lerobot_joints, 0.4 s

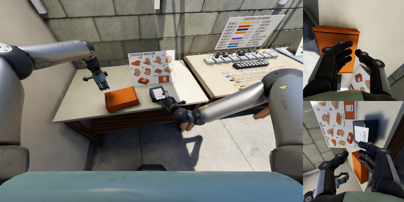R joints 92 35 -143 121 39 -60 -94, 581 -87 962, 87 27 -41, -39 -13 -91, 24, tips 0 -22 145, 23 20 146, 0 20 146, -23 20 147. L joints 104 32 -127 62 -64 19 -35, 684 351 964, 12 3 -99, 92 37 12, 6, tips 0 13 144, 23 -11 146, 0 -11 147, -23 -10 146. Torso joints 776. Base. Head 0 52. Camera 124 -1 1496, 62 0 -78, 0 -100 0
{"right_j1.pos": 91.7, "right_j2.pos": 34.7, "right_j3.pos": -143.4, "right_j4.pos": 121.0, "right_j5.pos": 39.5, "right_j6.pos": -60.5, "right_j7.pos": -94.4, "right_grip.pos": 19, "right_thumb_x.pos": 0.0, "right_thumb_y.pos": -21.9, "right_thumb_z.pos": 145.0, "right_index_x.pos": 23.0, "right_index_y.pos": 19.8, "right_index_z.pos": 146.4, "right_middle_x.pos": 0.0, "right_middle_y.pos": 19.8, "right_middle_z.pos": 146.4, "right_ring_x.pos": -23.0, "right_ring_y.pos": 19.7, "right_ring_z.pos": 146.9, "left_j1.pos": 103.6, "left_j2.pos": 31.5, "left_j3.pos": -126.6, "left_j4.pos": 61.9, "left_j5.pos": -63.8, "left_j6.pos": 18.6, "left_j7.pos": -35.1, "left_grip.pos": 5, "left_thumb_x.pos": 0.0, "left_thumb_y.pos": 12.9, "left_thumb_z.pos": 144.5, "left_index_x.pos": 23.0, "left_index_y.pos": -11.1, "left_index_z.pos": 146.4, "left_middle_x.pos": 0.0, "left_middle_y.pos": -11.2, "left_middle_z.pos": 146.5, "left_ring_x.pos": -23.0, "left_ring_y.pos": -10.2, "left_ring_z.pos": 146.3, "t1.pos": 775.6, "forward.pos": 0.0, "left.pos": 0.0, "turn_left.pos": 0.0, "pan.pos": 0.0, "tilt.pos": 51.7}

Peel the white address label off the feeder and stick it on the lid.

{"right_j1.pos": 91.8, "right_j2.pos": 34.7, "right_j3.pos": -143.8, "right_j4.pos": 121.5, "right_j5.pos": 40.6, "right_j6.pos": -60.8, "right_j7.pos": -95.2, "right_grip.pos": 19, "right_thumb_x.pos": 0.0, "right_thumb_y.pos": -21.8, "right_thumb_z.pos": 144.6, "right_index_x.pos": 23.0, "right_index_y.pos": 19.7, "right_index_z.pos": 146.5, "right_middle_x.pos": 0.0, "right_middle_y.pos": 20.3, "right_middle_z.pos": 147.1, "right_ring_x.pos": -23.0, "right_ring_y.pos": 19.6, "right_ring_z.pos": 146.5, "left_j1.pos": 104.0, "left_j2.pos": 32.2, "left_j3.pos": -126.4, "left_j4.pos": 63.1, "left_j5.pos": -63.9, "left_j6.pos": 18.0, "left_j7.pos": -34.8, "left_grip.pos": 5, "left_thumb_x.pos": 0.0, "left_thumb_y.pos": 12.9, "left_thumb_z.pos": 144.3, "left_index_x.pos": 23.0, "left_index_y.pos": -11.4, "left_index_z.pos": 146.2, "left_middle_x.pos": 0.0, "left_middle_y.pos": -11.0, "left_middle_z.pos": 145.9, "left_ring_x.pos": -23.0, "left_ring_y.pos": -9.9, "left_ring_z.pos": 146.2, "t1.pos": 775.6, "forward.pos": -2.8, "left.pos": 0.2, "turn_left.pos": -0.4, "pan.pos": 0.0, "tilt.pos": 51.7}
